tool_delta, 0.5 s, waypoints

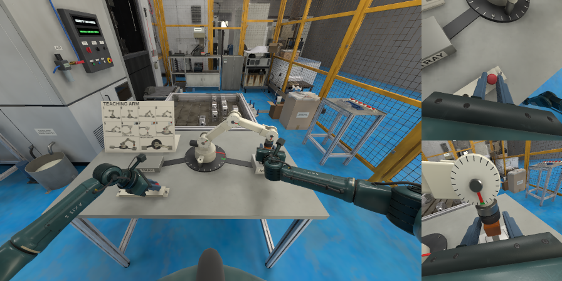R 274 435 545, 25 25 94, 97 -1 -26, 48. L -234 518 385, 41 82 40, 70 0 -71, 21. Base. Head 0 36. Camera 571, 0 59 81, 100 0 0

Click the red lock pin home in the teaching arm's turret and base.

R498500479500500500500 L509500487500500500479
